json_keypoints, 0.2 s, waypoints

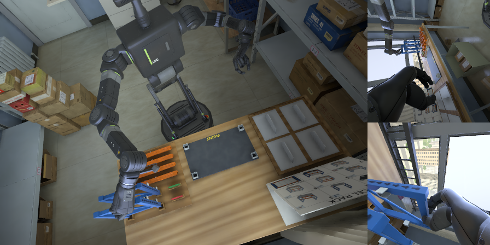R 653 -500 327, -19 -75 -64, 97 -25 1, 9, tips 16 31 124, 25 55 126, 6 56 125, -10 41 57, -22 42 51. L 340 359 173, 77 0 -64, -1 100 0, 24, tips 15 -27 124, 24 -67 125, 6 -66 125, -10 -40 66, -21 -39 60. Base. Camera 886 -177 1069, -47 8 -88, 51 84 -19
{"right": {"points": [675.0, -410.5, 403.5, 638.7, -496.8, 327.0, 666.8, -503.9, 327.2], "thumb": [15.8, 31.5, 124.2], "index": [24.9, 55.2, 125.7], "middle": [6.2, 55.7, 125.2], "ring": [-10.3, 41.3, 56.7], "little": [-21.7, 41.6, 51.1]}, "left": {"points": [248.0, 358.7, 250.3, 339.9, 381.1, 173.1, 340.1, 337.2, 173.2], "thumb": [15.0, -27.4, 124.2], "index": [23.7, -66.7, 125.3], "middle": [6.1, -66.0, 125.0], "ring": [-9.8, -40.1, 66.3], "little": [-21.2, -38.9, 59.9]}, "base": [0.0, 0.0, 0.000]}

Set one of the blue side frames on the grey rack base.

{"right": {"points": [668.4, -364.0, 413.5, 646.3, -454.4, 337.1, 666.1, -457.1, 337.2], "thumb": [16.3, 49.0, 118.4], "index": [22.2, 45.4, 121.9], "middle": [5.6, 47.7, 121.0], "ring": [-10.2, 43.3, 55.8], "little": [-20.9, 40.8, 51.5]}, "left": {"points": [247.1, 358.3, 250.6, 338.8, 380.5, 173.3, 339.3, 336.9, 173.7], "thumb": [15.2, -27.7, 124.5], "index": [23.4, -66.5, 125.4], "middle": [5.8, -65.2, 124.9], "ring": [-10.6, -40.2, 66.4], "little": [-20.6, -38.9, 59.9]}, "base": [-0.1, 0.0, 0.000]}
